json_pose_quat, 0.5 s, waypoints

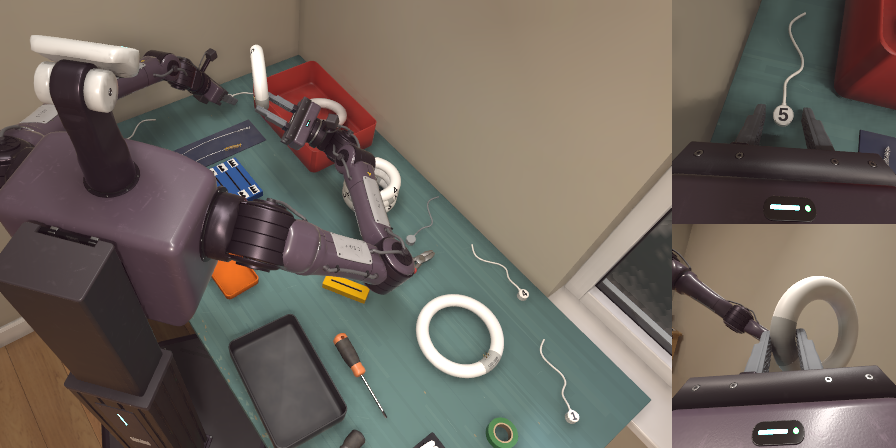R 500 -91 293, -3 90 43, 93 -13 35, 29. L 780 123 20, 58 -35 -74, -52 -85 0, 44. Base. Camera -386 -398 1134, 58 7 -81, 23 -97 8
{"right": {"position": [0.500, -0.091, 0.293], "rotation": [0.481, -0.288, -0.450, -0.695], "gripper": 0.029}, "left": {"position": [0.780, 0.123, 0.020], "rotation": [0.099, 0.897, -0.252, 0.350], "gripper": 0.044}, "base": [0.000, 0.000, 0.000]}

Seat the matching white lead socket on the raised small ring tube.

{"right": {"gripper": 0.000}, "left": {"position": [0.780, 0.124, 0.021], "rotation": [0.098, 0.897, -0.252, 0.350], "gripper": 0.000}}
